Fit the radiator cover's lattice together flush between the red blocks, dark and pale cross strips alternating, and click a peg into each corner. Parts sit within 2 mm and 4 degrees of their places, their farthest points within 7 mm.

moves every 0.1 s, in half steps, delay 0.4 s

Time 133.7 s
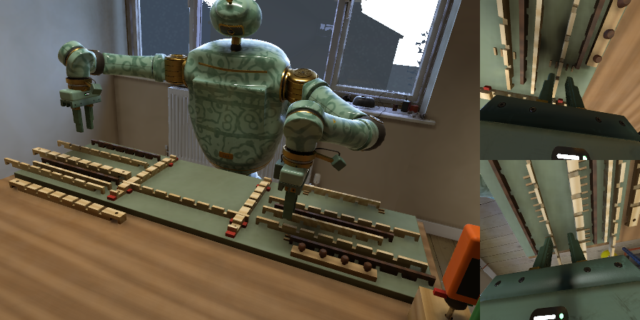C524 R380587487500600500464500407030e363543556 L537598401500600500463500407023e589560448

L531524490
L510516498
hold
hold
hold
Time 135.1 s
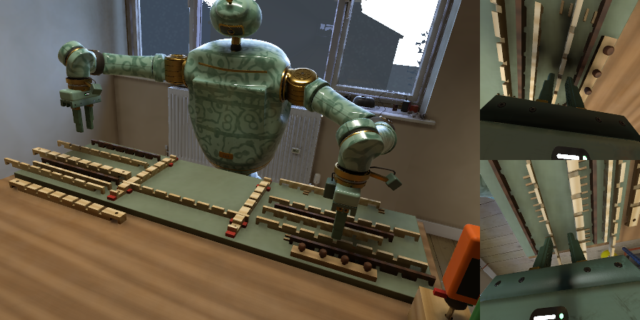C524 R380587487500600500464500407030e363543556 L560602392500600500463500407023e597561453

L500504500
hold
hold
L502500501500500500478
hold
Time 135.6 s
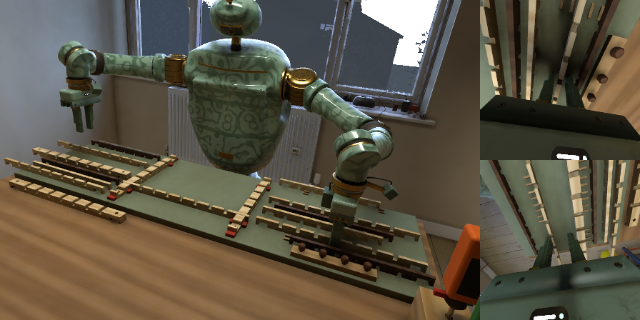C524 R380587487500600500464500407030e363543556 L560608392500600500463500407023e597565454

hold
L500498500
L500496500
L500482502
L497468503
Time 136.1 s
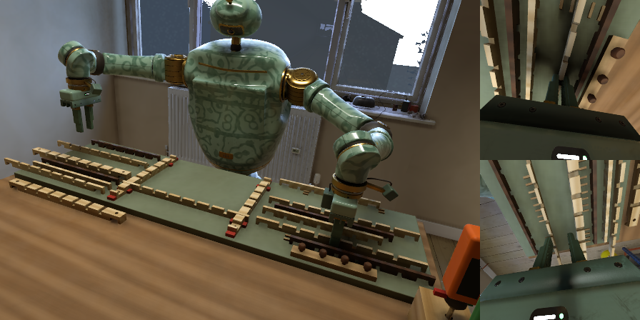C524 R380587487500600500464500407030e363543556 L560608392500600500463500407008e597565454

L484456512
L467454523
L442466539
L418482551
L407492558
L404496561
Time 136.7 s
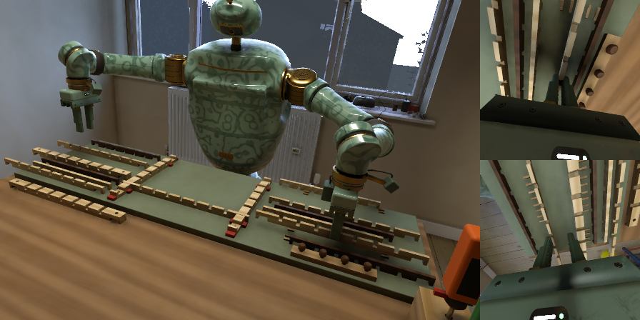C524 R380587487500600500464500407030e363543556 L559603393500600500463500407008e597562453

L404498563
L404500561
L404500561
L404498561
L406498561e438504476
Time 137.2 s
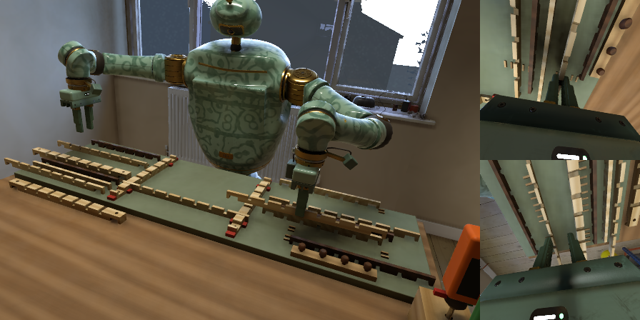C524 R380588487500600500464500407030e363543556 L539598406500600500463500407008e593560451

L406498561
L406498561
L406498561
L406498561
L408500560e415500488
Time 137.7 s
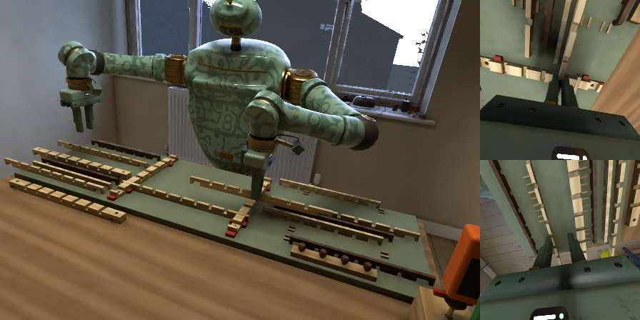C524 R380587487500600500464500407030e363543556 L514598422501600500463500407008e580559444

L411504557e415506497
L420512551e422510501
L445518536
L470522522
L488514509
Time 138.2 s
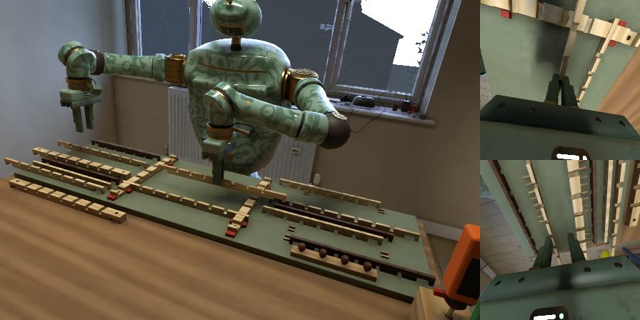C524 R380588487500600500464500407030e363543556 L489598437501600500463500407008e559558440

hold
hold
hold
hold
hold
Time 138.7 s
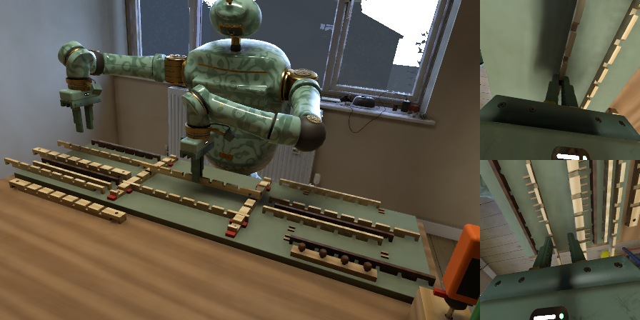C524 R380587486500600500464500407030e363543555 L476602445501600500463500407008e546561440

L504498499
hold
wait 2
L500500502
L500502502
L499506502
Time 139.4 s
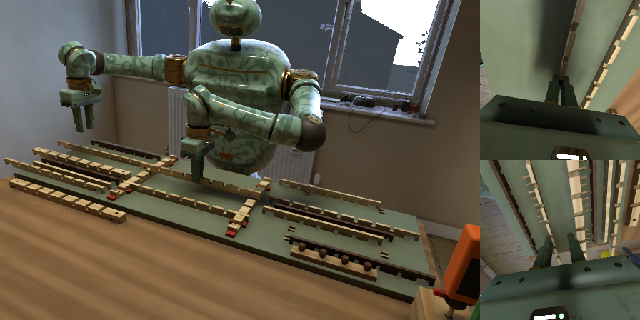C524 R380588487500600500464500407030e363543556 L476602445500600500463500407008e547561440

L500508500
L500510500
L500510502
L500512502
L500512502
L500514502
L500514502
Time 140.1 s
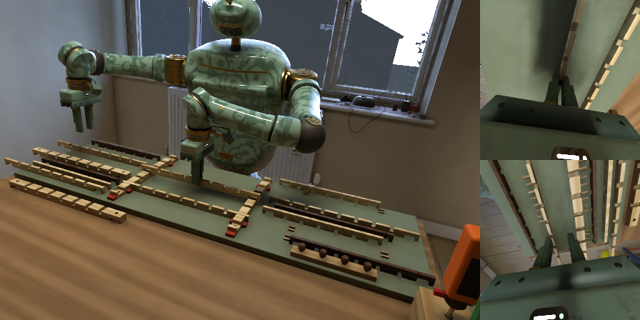C524 R380588487500600500464500407030e363543556 L476604445500600500463500407008e547562441

L500514500
L500510500
L502512501
L502512501498500500500
hold
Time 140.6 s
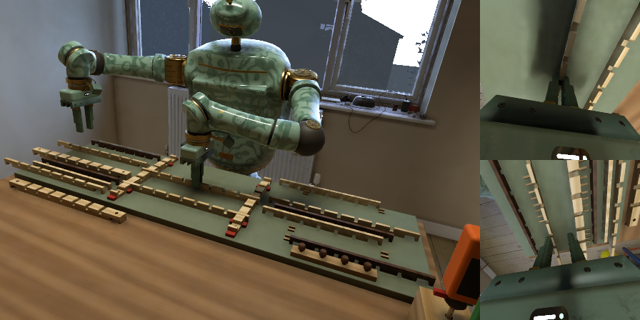C524 R380588487500600500464500407030e363543556 L476607445501600500463500407008e547565441

hold
L502506500501500498512
L502504500
L500500500
L500492502
